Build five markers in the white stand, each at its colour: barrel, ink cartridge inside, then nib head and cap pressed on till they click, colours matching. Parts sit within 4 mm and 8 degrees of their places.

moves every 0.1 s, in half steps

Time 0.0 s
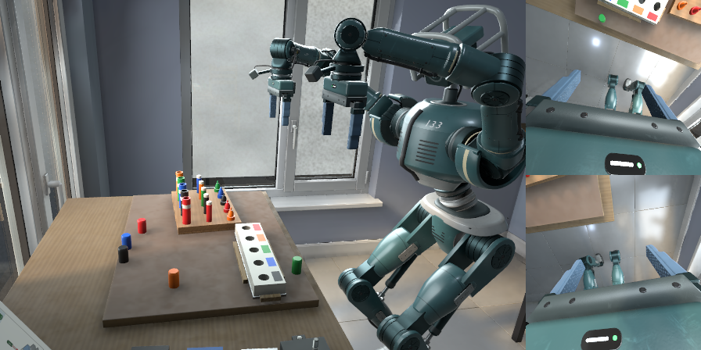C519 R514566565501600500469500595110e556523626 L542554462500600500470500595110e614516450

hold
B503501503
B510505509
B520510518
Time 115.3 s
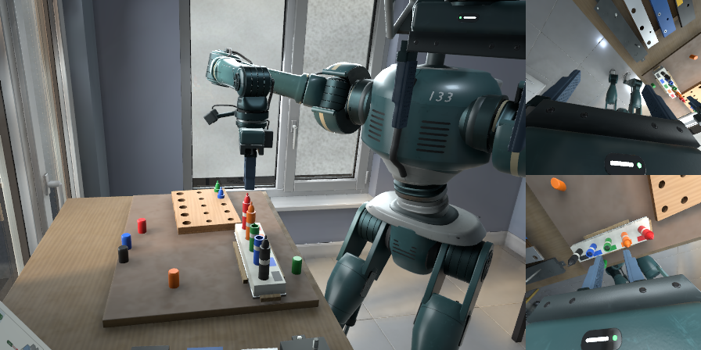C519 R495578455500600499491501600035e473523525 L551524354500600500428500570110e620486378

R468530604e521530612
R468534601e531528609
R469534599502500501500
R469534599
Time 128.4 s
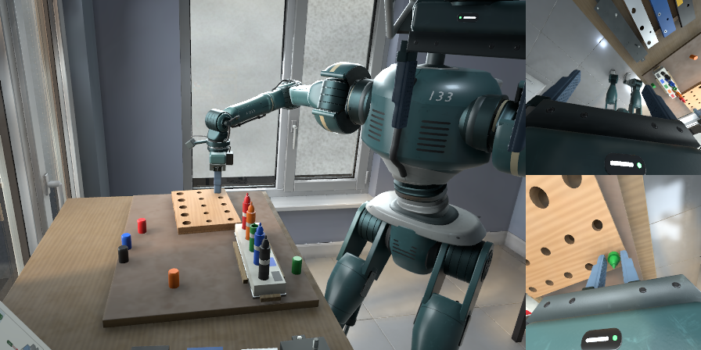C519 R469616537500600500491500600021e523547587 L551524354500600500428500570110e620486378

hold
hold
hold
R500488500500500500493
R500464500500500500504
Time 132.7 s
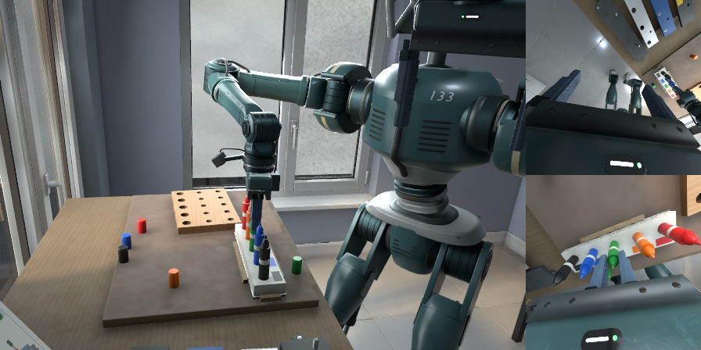C519 R500599447499600499491501600019e472529515 L552523354500600500428500570110e620486378

R499518504
R499502504
R500498503
hold
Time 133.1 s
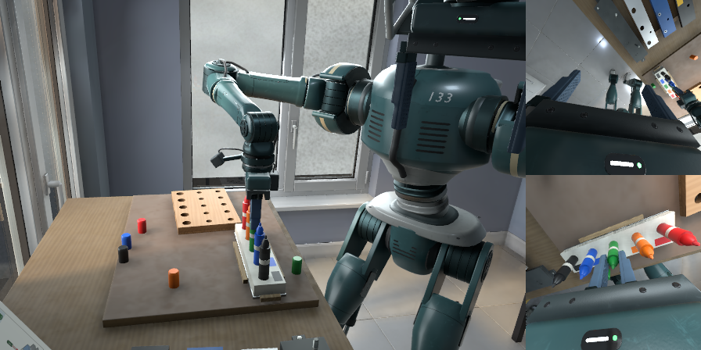C519 R500599448500600500491500600019e472529516 L551524354500600500428500570110e620487378

hold
hold
R500500500500500500516
hold
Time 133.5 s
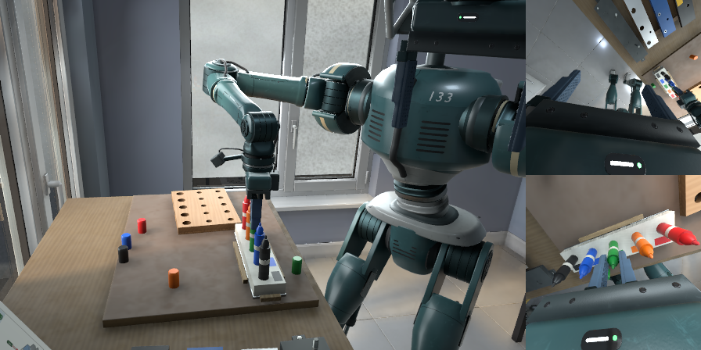C519 R500599448500600500491500600025e472529516 L551523354500600500428500570110e620487378

hold
hold
R500496500
R500478500
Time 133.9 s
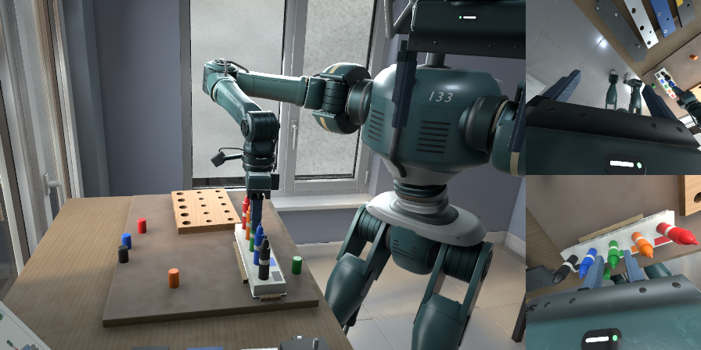C519 R500598448500600500491500600035e472529516 L551523354500600500428500570110e620486378

R504454498
R519434493
R538432485
R565472476
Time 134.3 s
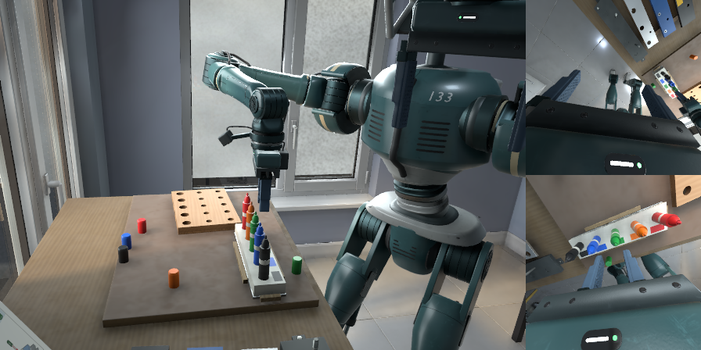C519 R505586446500600500491500600035e472524514 L551523354500600500428500570110e620486378

R581524469e506494424
R581564469e507512417
R570582475
R551584483
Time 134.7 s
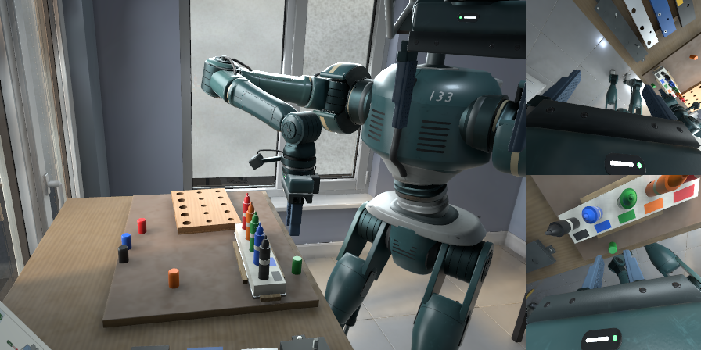C519 R521599440500600501491499600035e474526498 L551524354500600500428500570110e620486378

R530576489
R512558495
R504542498
R503524500
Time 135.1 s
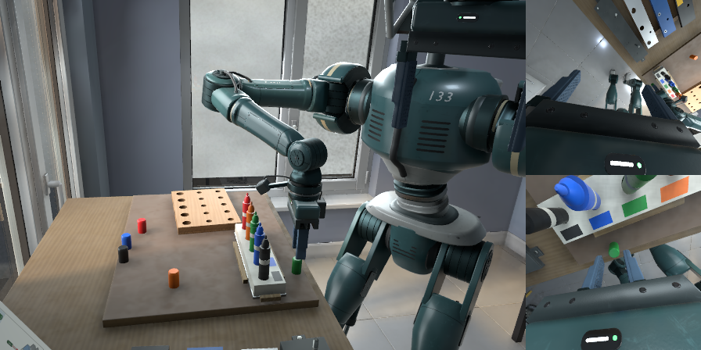C519 R524611439500600500491500600035e475534492 L551524354500600500428500570110e620486378

R500512500
hold
R500502500
hold
hold
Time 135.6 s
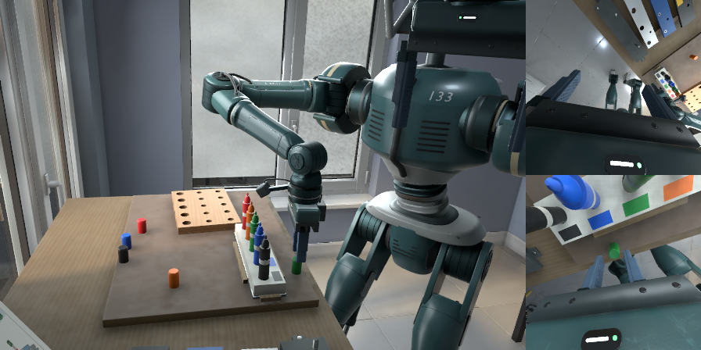C519 R524611439500600500491500600035e475535492 L551524354500600500428500570110e620486378

R499518502
R500534503
R500534503
R500520500
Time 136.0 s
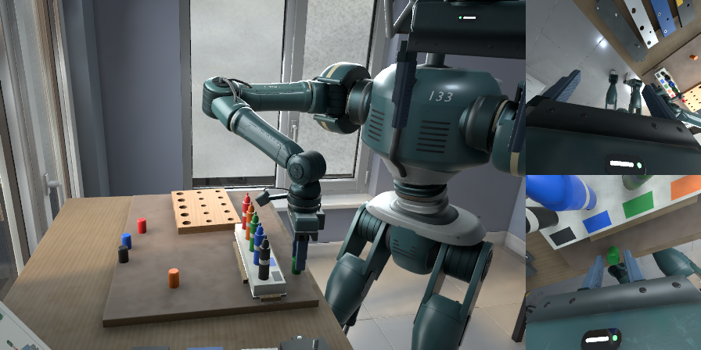C519 R524617439500600500491500600035e475537491 L551524354500600500428500570110e620486378

R500510500
hold
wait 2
R500500500500500500478
hold
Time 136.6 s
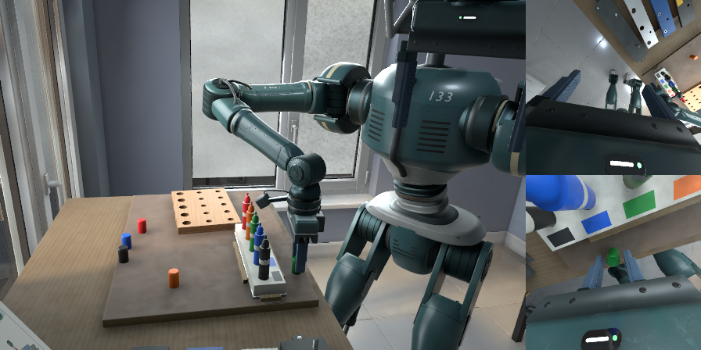C519 R524618439500600500491500600035e475538491 L551524354500600500428500570110e620486378

hold
hold
hold
hold
R499488502500500500492
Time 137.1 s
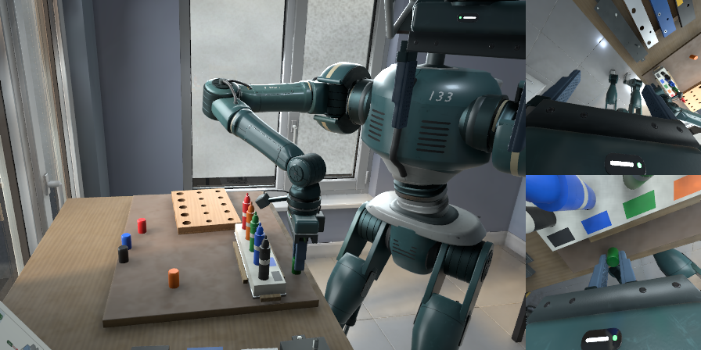C519 R524618439500600500491500600020e475538491 L551524354500600500428500570110e620486378

R497466500e499472504
R493440502e498458512
R489420504
R477408509
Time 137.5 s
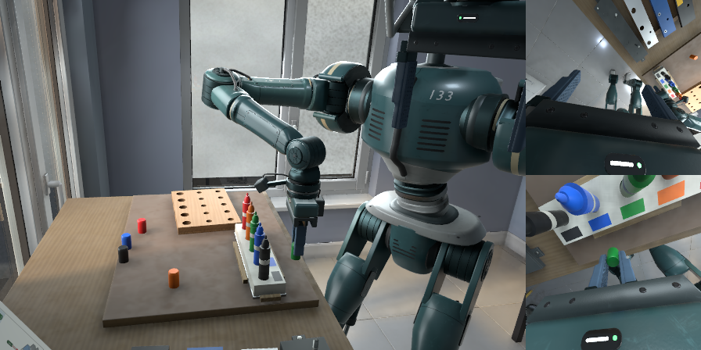C519 R523607440500600500491500600020e475531494 L551524354500600500428500570110e620486378

R463402513
R448408519
R433418524
R424436528
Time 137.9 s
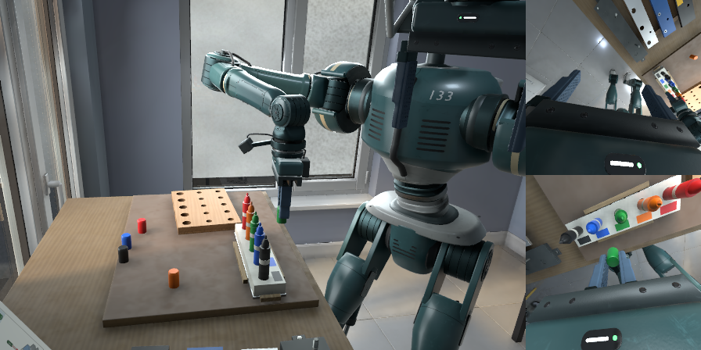C519 R512588443500600500491500600020e473523507 L551524354500600500428500570110e620486378

R426458526
R444484521
R467510511
R486522504
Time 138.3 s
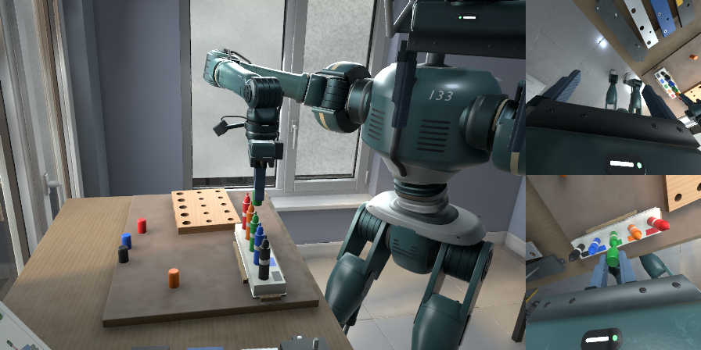C519 R501583448500600500491500600020e473523517 L551523354500600500428500570110e620486378

R497520500
R500510500
hold
hold
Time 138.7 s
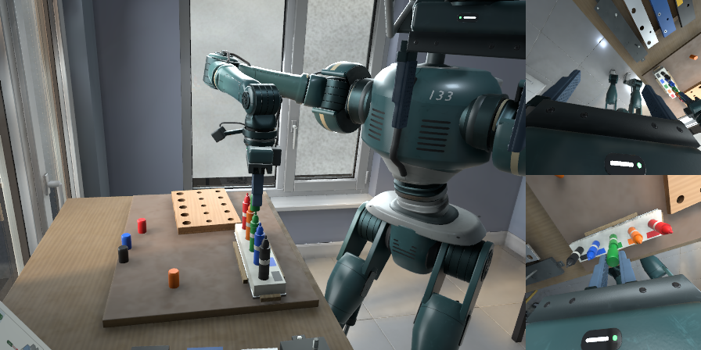C519 R500586448500600500491500600020e472524518 L551524354500600500428500570110e620486378

hold
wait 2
R503516500
R503532500e500506494
R503536500
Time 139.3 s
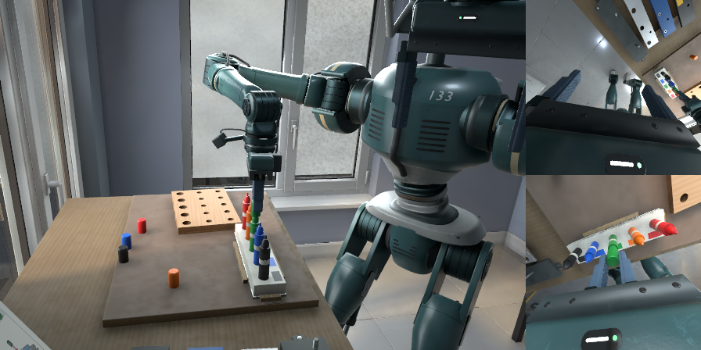C519 R501590448500600500491500600020e472525517 L551524354500600500428500570110e620486378

R500530500
R502530501
R500530500
R500532500
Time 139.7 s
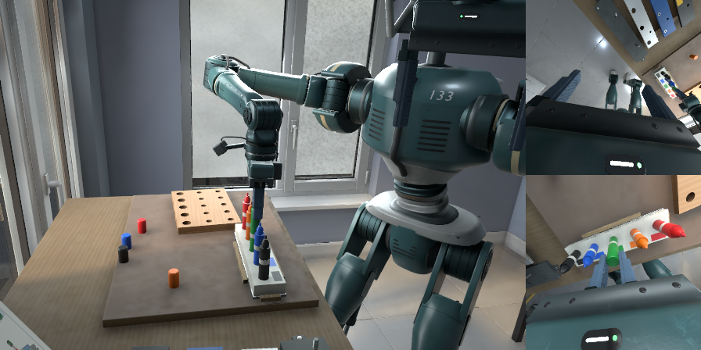C519 R501593448499600499491501600020e472527516 L551523354500600500429500570110e620486378

R499538502
R499540504
R499536504
R499520504
